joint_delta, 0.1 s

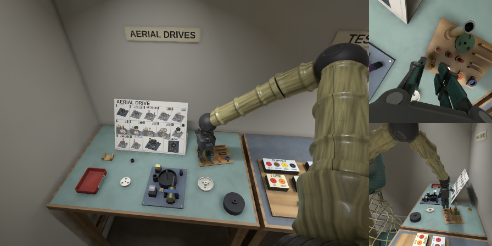R joints 118 55 25 109 -85 -47 -126, 642 -428 880, 0 1 -100, -20 -98 -1, 30. Torso joints 774. Base. Head -28 39. Camera 126 -41 1633, 69 -36 -64, -46 -89 0

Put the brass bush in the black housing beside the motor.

R499503501497497498497500 B500500500
